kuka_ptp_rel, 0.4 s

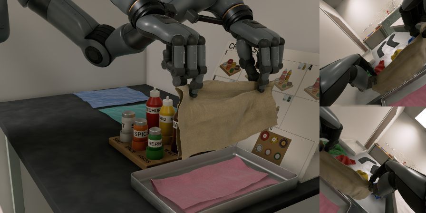R joints 96 38 -89 89 -127 91 -75, 611 -44 245, 18 -15 -97, 82 -52 23, 0, tips 16 41 122, 24 52 124, 6 45 63, -14 43 56. L joints 42 18 -13 84 41 -70 -14, 721 105 231, 18 -13 -97, -75 62 -22, 0, tips 15 -41 122, 24 -54 124, 6 -45 63, -14 -43 56. Torso joints 707. Base. Camera 748 -625 390, -29 91 -28, 95 31 1

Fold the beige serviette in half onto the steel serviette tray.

R: PTP_REL {A1 -2.61, A2 -3.59, A3 -1.24, A4 -9.30, A5 -2.15, A6 -4.25, A7 -1.81}
L: PTP_REL {A1 7.35, A2 -2.07, A3 -1.14, A4 -17.30, A5 4.33, A6 8.08, A7 -8.00}
